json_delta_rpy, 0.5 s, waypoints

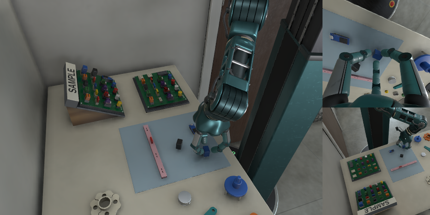R 171 219 800, 0 0 -100, -20 98 0, 28, tips 0 -23 152, 19 11 152, -19 11 152. Base. Camera 275 686 1370, 5 -74 -67, -100 -6 0

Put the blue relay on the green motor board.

{"arm": {"position": {"x": 0.0, "y": 0.1, "z": -8.5}, "rotation": {"roll": -0.4, "pitch": 0.1, "yaw": 0.0}, "grip": 0.15, "thumb": {"thumb_x": 0.0, "thumb_y": 4.0, "thumb_z": 0.0}, "index": {"index_x": -3.0, "index_y": -2.0, "index_z": 0.0}, "middle": {"middle_x": 4.0, "middle_y": -2.0, "middle_z": 0.0}}, "base": {"forward": 0.1, "left": 0.0, "turn_left": 0.0}}
